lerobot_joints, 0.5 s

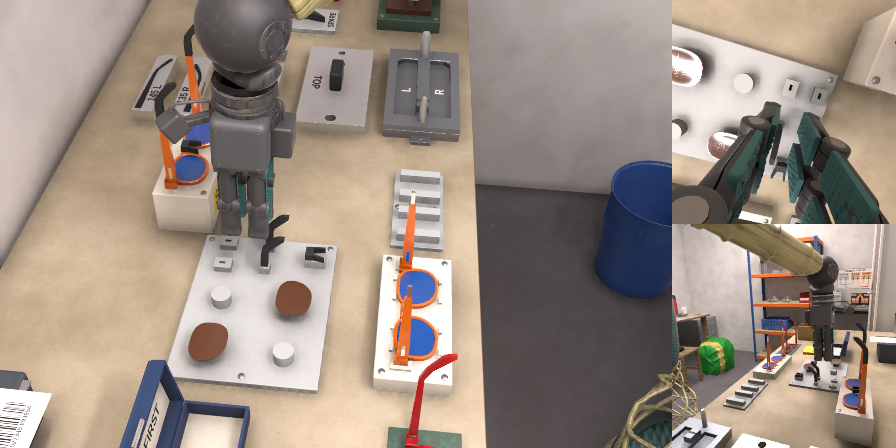R joints 118 4 56 80 -56 -66 53, 799 151 97, 4 1 -100, 14 -99 0, 19. Torso joints 514. Camera 566 748 684, 16 -71 -69, -97 -24 2
{"j1.pos": 118.2, "j2.pos": 4.2, "j3.pos": 56.1, "j4.pos": 80.4, "j5.pos": -56.1, "j6.pos": -66.3, "j7.pos": 53.2, "grip.pos": 17, "t1.pos": 513.6}

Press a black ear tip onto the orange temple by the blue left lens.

{"j1.pos": 117.7, "j2.pos": 3.5, "j3.pos": 54.8, "j4.pos": 80.9, "j5.pos": -57.0, "j6.pos": -64.5, "j7.pos": 54.0, "grip.pos": 13, "t1.pos": 513.5}
